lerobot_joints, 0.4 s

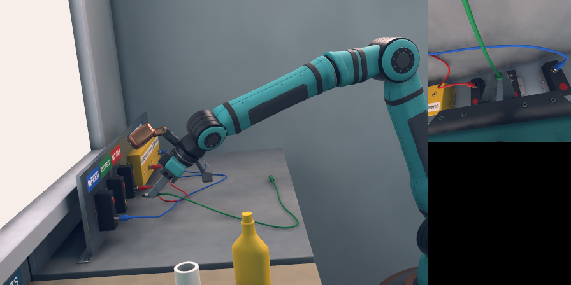R joints -34 12 95 -29 33 40, 801 436 78, 69 15 -71, -23 97 -1, 13. Camera 123 1679 507, 36 -91 -22, -93 -35 -10
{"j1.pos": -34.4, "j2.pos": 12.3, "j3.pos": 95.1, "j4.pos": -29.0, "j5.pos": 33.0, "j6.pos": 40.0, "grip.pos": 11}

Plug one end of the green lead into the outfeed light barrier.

{"j1.pos": -34.4, "j2.pos": 15.1, "j3.pos": 92.4, "j4.pos": -24.6, "j5.pos": 30.8, "j6.pos": 33.7, "grip.pos": 0}
